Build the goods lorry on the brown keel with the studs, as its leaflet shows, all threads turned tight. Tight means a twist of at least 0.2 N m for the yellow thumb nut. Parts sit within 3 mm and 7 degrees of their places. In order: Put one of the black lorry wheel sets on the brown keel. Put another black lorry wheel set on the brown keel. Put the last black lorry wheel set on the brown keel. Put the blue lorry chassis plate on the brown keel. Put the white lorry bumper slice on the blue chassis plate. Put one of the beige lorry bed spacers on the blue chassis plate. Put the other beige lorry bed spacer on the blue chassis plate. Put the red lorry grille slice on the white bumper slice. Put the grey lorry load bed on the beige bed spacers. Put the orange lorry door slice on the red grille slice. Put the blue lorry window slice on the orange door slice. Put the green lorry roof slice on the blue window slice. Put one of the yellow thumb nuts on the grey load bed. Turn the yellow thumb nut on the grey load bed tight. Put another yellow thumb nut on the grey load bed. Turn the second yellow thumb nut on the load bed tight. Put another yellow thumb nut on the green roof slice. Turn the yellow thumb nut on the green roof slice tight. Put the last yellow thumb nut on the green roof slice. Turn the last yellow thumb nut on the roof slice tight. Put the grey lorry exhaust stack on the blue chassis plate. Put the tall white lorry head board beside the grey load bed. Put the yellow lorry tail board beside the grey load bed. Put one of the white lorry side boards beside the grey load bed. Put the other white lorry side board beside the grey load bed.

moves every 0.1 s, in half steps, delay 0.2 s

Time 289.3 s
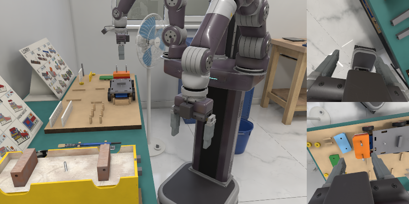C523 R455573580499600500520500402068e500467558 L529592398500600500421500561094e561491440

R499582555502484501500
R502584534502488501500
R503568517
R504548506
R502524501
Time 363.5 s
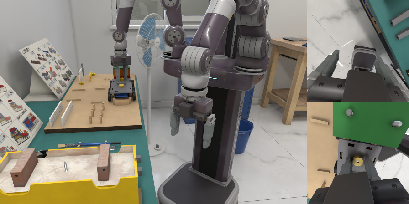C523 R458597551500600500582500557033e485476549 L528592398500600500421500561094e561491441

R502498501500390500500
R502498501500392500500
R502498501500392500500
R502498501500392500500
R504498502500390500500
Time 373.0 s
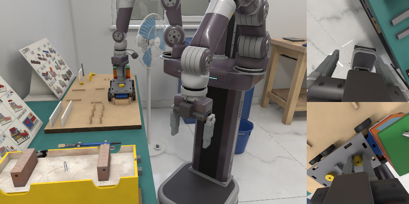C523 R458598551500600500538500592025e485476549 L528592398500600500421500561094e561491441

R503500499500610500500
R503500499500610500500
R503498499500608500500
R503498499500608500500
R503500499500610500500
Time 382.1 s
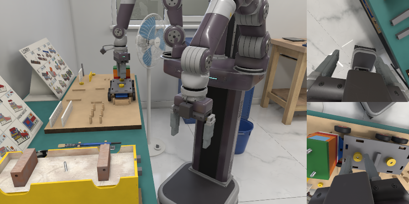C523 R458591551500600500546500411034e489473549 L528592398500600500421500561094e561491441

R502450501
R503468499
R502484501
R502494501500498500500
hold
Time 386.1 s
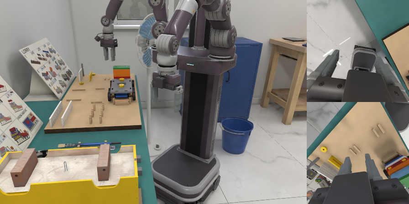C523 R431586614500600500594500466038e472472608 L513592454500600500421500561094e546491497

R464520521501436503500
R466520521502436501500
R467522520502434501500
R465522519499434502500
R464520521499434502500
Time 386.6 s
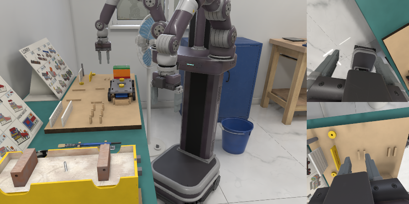C523 R421592620500600500596500527038e463479612 L513592454500600500421500561094e546491497

R464520521502434501500
R465520519502434501500
R467522520499436502500
R467522520499436502500
R464522521501436503500
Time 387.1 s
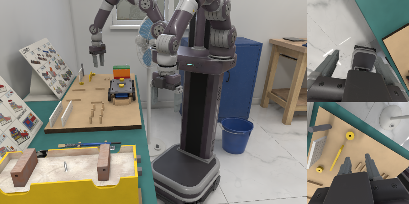C523 R410599625501600500563500578038e454487615 L513592454500600500421500561094e546491497

R465524519501436503500
R467526518502438501500
R476526513502454501500
R487522509499472502500
R496512505499486502500
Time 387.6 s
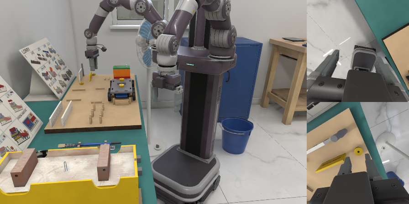C523 R401606630501600500509500600038e447496618 L513592454500600500421500561094e546491497

hold
hold
hold
hold
R502512501
R502524501502502501500
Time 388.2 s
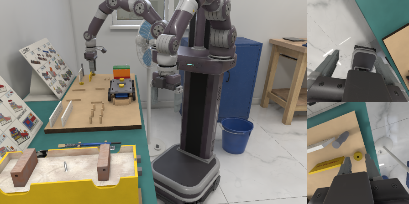C523 R399609631500600500500500600038e445500619 L513592454500600500421500561094e546491497

R502526501
R502522501
R503512499
hold
hold
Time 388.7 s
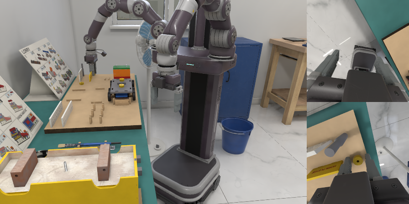C523 R399614631500600500501500600038e443504620 L513592454500600500421500561094e546491497

R502496501
R502496501500500500478
hold
R502498501
hold
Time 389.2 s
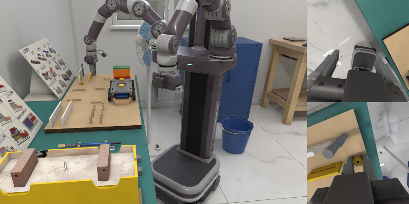C523 R399615631500600500501500600025e443504620 L513592454500600500421500561094e546491497

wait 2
R504482500500498500500
R510466498500492500500
R527454490500472500500
R545450484500450500500
R557458478500440500500
R559468477499436497500
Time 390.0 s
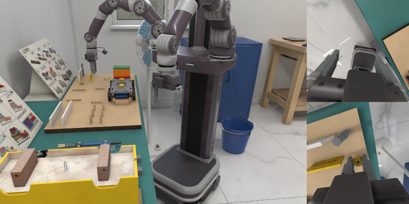C523 R401609630500600501491499600025e446499619 L513592454500600500421500561094e546491497

R559474477499432497500
R559476477501432498500
R561478478501432498500
R561476478501432498500
R562476476498434499500
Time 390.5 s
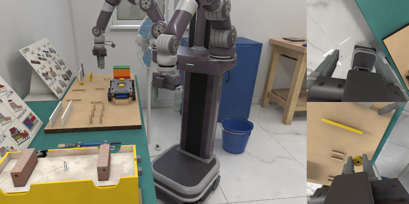C523 R416601624499600501437499577025e456486615 L513592454500600500421500561094e546491497

R560476475498434499500
R557478473501432498500
R553478472501432498500
R551476466499434497500
R550476464498434499500
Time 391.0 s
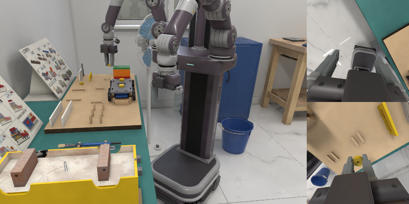C523 R432595617499600501403499525025e467477611 L513592454500600500421500561094e546491497

R545478461500434500500
R542478458500434500500
R540478452499432497500
R537478449499432497500
R534476447498432499500
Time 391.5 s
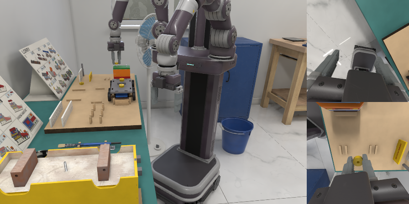C523 R444589607499600501407500464025e478470605 L513592454500600500421500561094e546491497

R532476446498434499500
R533476445498434499500
R531478444498434499500
R533478445498434499500
R532478446498432499500e521484488 Le500502500
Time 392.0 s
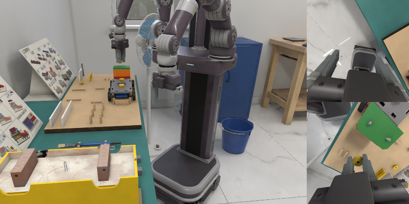C523 R452583593499600501446501416025e488466599 L513592454500600500421500561094e546491497

R532480446496432498500
R531486448497438496500
R523496460499452497500
R515504474498470499500
R506506487498486499500
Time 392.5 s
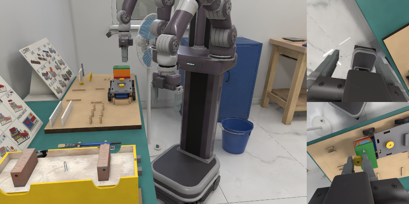C523 R460578578500600501505501400025e495463596 L513592454500600500421500561094e546491497

hold
R502498501
hold
hold
hold
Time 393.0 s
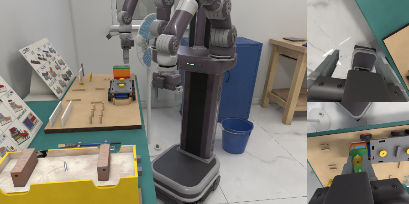C523 R462579575500600500519500402025e494463594 L513592454500600500421500561094e546491497

R500506500
R500512500
R502514501499498502500
R502514501
R501512503
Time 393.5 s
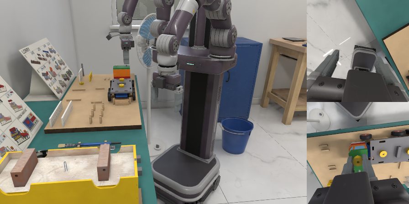C523 R462580575500600501519500402025e493464593 L513592454500600500421500561094e546491497

R502512501
R502506501
hold
hold
R502504501500546500500
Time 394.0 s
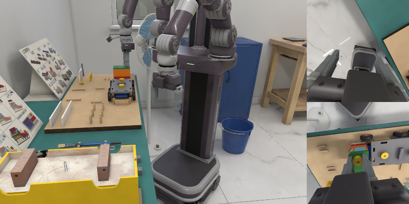C523 R462583575500600500520500402025e491465592 L513592454500600500421500561094e546491497

R502504501500590500500
R502504501500608500500
R502504501498608499500
R502504501498608499500
R502504501500610500500
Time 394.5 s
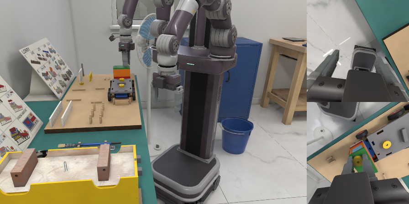C523 R462583575500600500468500405025e491465592 L513592454500600500421500561094e546491497

R502504501500610500500
R502504501498610499500
R502504501498608499500
R504504502500608500500
R504504502500610500500
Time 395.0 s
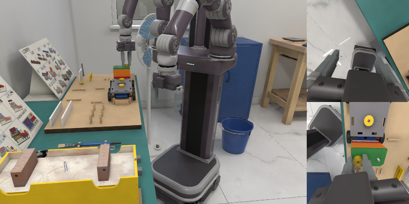C523 R462583575500600500403500477025e491465592 L513592454500600500421500561094e546491497

R504504502498610499500
R504504502498610499500
R504504502500610500500
R504504502500608500500
R504504502498608499500
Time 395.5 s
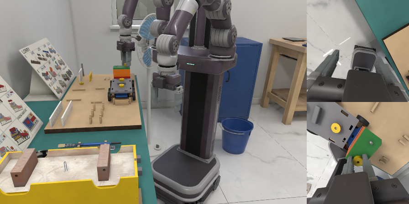C523 R462583575500600500429500570025e491465592 L513592454500600500421500561094e546491497

R504504500498610499500
R504504500498610499500
R504504500498608499500
R504504500498608499500
R504504500498610499500
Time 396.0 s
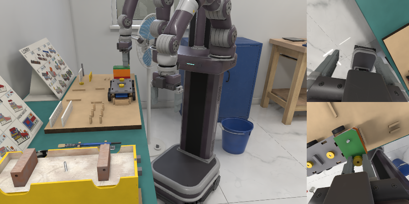C523 R462583575500600500522500598025e491465592 L513592454500600500421500561094e546491497

R503504499498610499500
R503504499500610500500
R503504499500610500500
R503504499497608501500
R503504499497608501500
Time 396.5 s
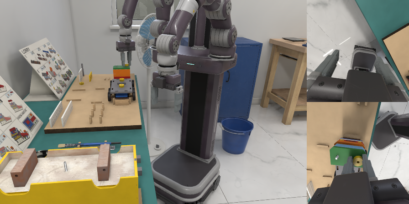C523 R462583575500600501594500533025e491465592 L513592454500600500421500561094e546491497

R503504499500610500500
R503504499500602500500
R503504499500564500500
R503504499500524500500
hold
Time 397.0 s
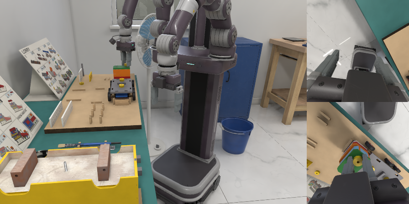C523 R462583575500600500579500439025e491465592 L513592454500600500421500561094e546491497

hold
hold
R503504499500494500510
R503504499500456500508
R503504499500414500500
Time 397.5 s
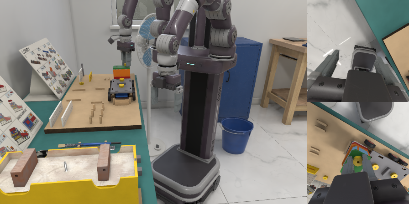C523 R462583575500600500573500432025e491465592 L513592454500600500421500561094e546491497

R500498500500394500500
R501496503498390499500
R501498503498390499500
R502498501499390502500
R502498501499390502500
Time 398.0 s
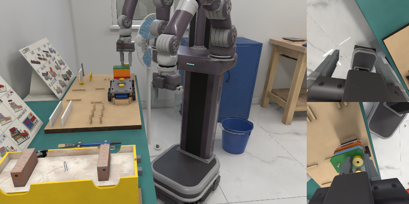C523 R462584575500600500600500508033e490465592 L513592454500600500421500561094e546491497

R502498501500392500500
R501498503500392500500
R501498503500392500500
R502498501502390501500
R502498501502390501500
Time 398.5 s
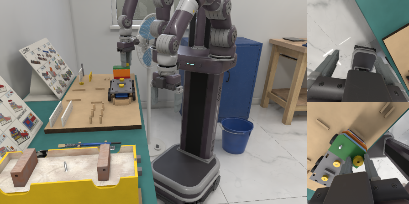C523 R462584575500600500545500589033e491465592 L513592454500600500421500561094e546491497

R502500501500390500500
R501500503500392500500
R501498503500392500500
R502498501500390500500
R502498501502390501500
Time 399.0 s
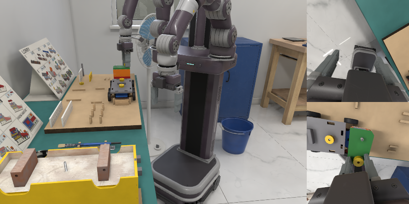C523 R462584575500600500447500585033e491465592 L513592454500600500421500561094e546491497

R502498501502392501500
R502498501500392500500
R501498503500390500500
R501498503500390500500
R502498501500392500500
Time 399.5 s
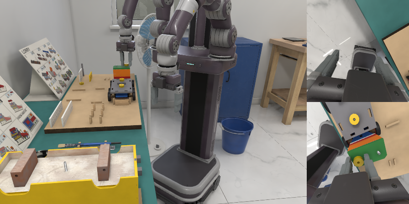C523 R462583575500600500400500498033e491465592 L513592454500600500421500561094e546491497

R502498501500392500500
R502498501499390502500
R501500503499390502500
R501500503500392500500
R502498501500392500500
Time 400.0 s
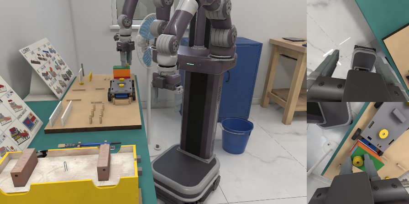C523 R462583575500600500450500413033e491465592 L513592454500600500421500561094e546491497

R502498501500406500483
R502498501500482500500
R502498501500564500500
R500498500499602502500
R500498500499610502500
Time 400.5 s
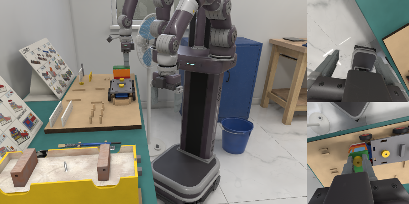C523 R462583575500600500503500400024e491465592 L513592454500600500421500561094e546491497

R502498501500610500500
R502498501500610500500
R501498503500610500500
R501498503500608500500
R501498503499608502500
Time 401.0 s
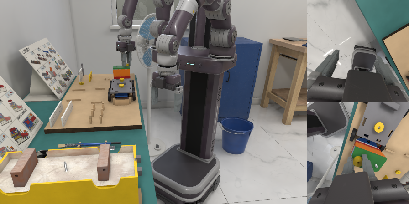C523 R462583575500600500416500445024e491465592 L513592454500600500421500561094e546491497

R503498504500610500500
R504498502500610500500
R504498502500608500500
R504498502500608500500
R504498502500610500500
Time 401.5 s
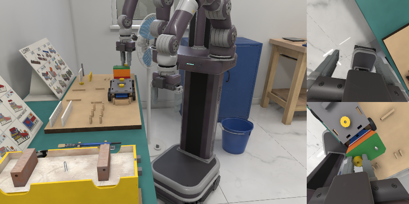C523 R462583575500600500409500543024e491465592 L513592454500600500421500561094e546491497

R504498502498610499500
R504498502498610499500
R504498502500608500500
R504498500500608500500
R504498500498610499500
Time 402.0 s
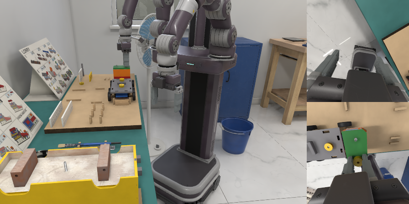C523 R461583575500600500489500599024e491465592 L513592454500600500421500561094e546491497

R504498500498610499500
R504498500500608500500
R504498500500608500500
R504498497498610499500
R504498497498610499500
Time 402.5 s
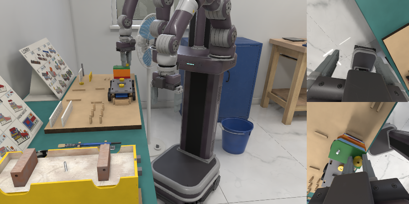C523 R462583575500600501579500561024e491465592 L513592454500600500421500561094e546491497

R504498497499610502500
R503498499499610502500
R503498499498608499500
R503498499498600499500
R503498499500564500500
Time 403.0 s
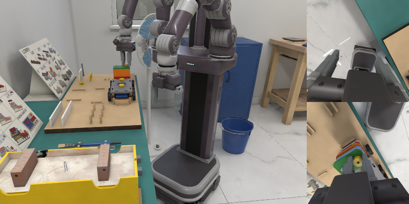C523 R462584575500600500593500463024e491465592 L513592454500600500421500561094e546491497

hold
hold
R501498498499500502500
hold
hold
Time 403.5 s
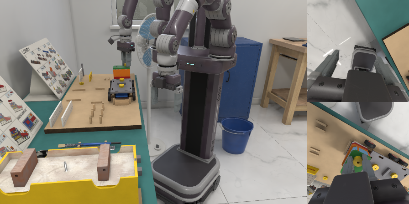C523 R462584575500600500573500431024e491465592 L513592454500600500421500561094e546491497

R501498498500454500510
R501498498500408500509
R502498501500390500500
R503498504500390500500
R503498504500390500500
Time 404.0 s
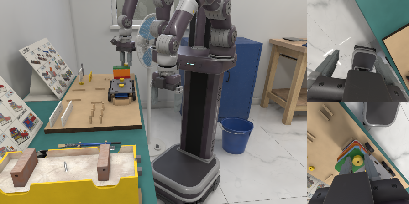C523 R462583575500600500595500468033e491465592 L513592454500600500421500561094e546491497

R502500501500390500500
R502500501500392500500
R502498501500392500500
R502498501500390500500
R502498501500390500500
